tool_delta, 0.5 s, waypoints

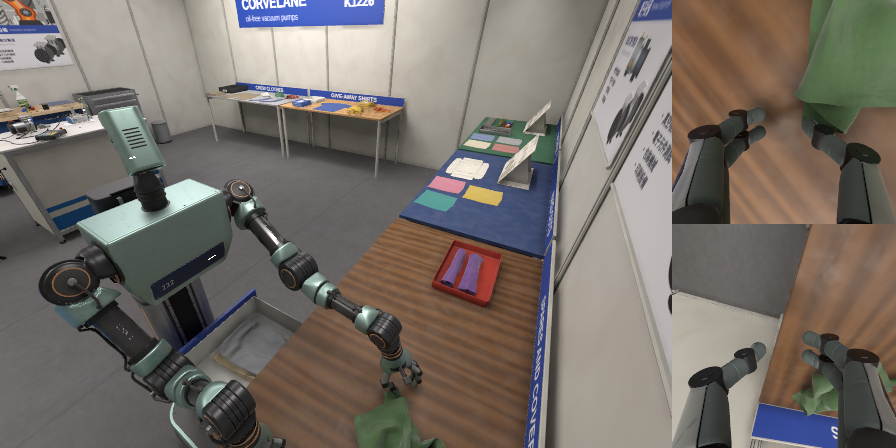R -148 797 235, 23 96 -16, 26 10 96, 40, tips 0 -29 146, 12 28 147, -12 28 147. L 189 891 488, 30 95 -9, -93 27 -26, 40, tips 0 29 145, 12 -28 146, -12 -28 146. Base. Camera 1716, -1 55 84, 100 2 0

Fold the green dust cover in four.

R499500500t500500500i500500500m500500500 L481482506500499500502t500502501i500500500m500500500 B500500500
